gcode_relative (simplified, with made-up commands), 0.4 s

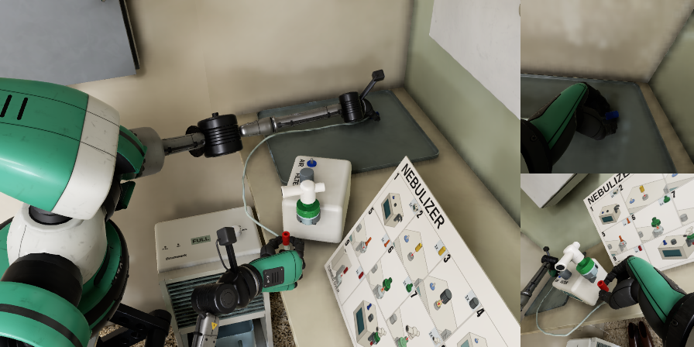R 445 103 106, 3 93 -38, 100 -4 -2, 2, tips 16 35 124, 17 60 125, 7 45 63, -10 43 56, -22 42 51. L 674 671 22, 60 35 -72, 50 -87 -1, 18, tips 15 -24 124, 15 -70 125, 6 -44 74, -10 -40 66, -21 -39 60. Base. Camera 487 -606 867, -9 77 -64, 100 6 -7

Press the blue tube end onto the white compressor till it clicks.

T1 G91 G1 X0.0 Y0.0 Z0.0 A0.0 B0.0 C0.0 S0.0
T2 G91 G1 X0.7 Y0.5 Z-4.2 A0.0 B-0.2 C0.0 S13.9
T2 M100 (thumb) 0.1 -3.5 -0.1
T2 M100 (index) 0.1 2.9 0.0
